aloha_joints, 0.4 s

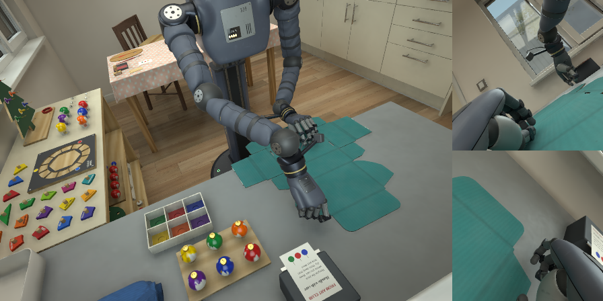R joints 56 3 -41 39 26 -57 18, 723 -98 777, -10 -2 -99, 99 13 -10, 32, tips 15 14 109, 15 80 110, 6 43 75, -10 40 66, -21 39 60. L joints -10 13 -41 98 -100 -39 106, 473 58 776, 82 -5 -57, -57 4 -82, 0, tips 15 -44 122, 21 -58 125, 4 -57 126, -13 -58 122, -28 -60 110. Torso joints 687. Base. Camera 1078 -374 1410, -74 17 -65, 36 92 -17
[-0.176, 0.235, -0.709, 1.713, -1.751, -0.689, 1.847, 0.00, 0.015, -0.044, 0.122, 0.021, -0.058, 0.125, 0.004, -0.057, 0.126, -0.013, -0.058, 0.122, -0.028, -0.060, 0.110, 0.980, 0.049, -0.724, 0.673, 0.449, -0.993, 0.306, 0.34, 0.015, 0.014, 0.109, 0.015, 0.080, 0.110, 0.006, 0.043, 0.075, -0.010, 0.040, 0.066, -0.021, 0.039, 0.060, 0.687, 0.000, 0.000, 0.000]

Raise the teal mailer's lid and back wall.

[-0.165, 0.234, -0.714, 1.684, -1.757, -0.693, 1.873, 0.20, 0.015, -0.023, 0.127, 0.021, -0.058, 0.125, 0.004, -0.057, 0.126, -0.013, -0.058, 0.122, -0.028, -0.060, 0.110, 0.987, 0.043, -0.723, 0.652, 0.452, -0.986, 0.299, 0.34, 0.015, 0.014, 0.109, 0.015, 0.080, 0.110, 0.006, 0.043, 0.074, -0.010, 0.040, 0.067, -0.021, 0.039, 0.059, 0.686, 0.000, 0.000, 0.000]
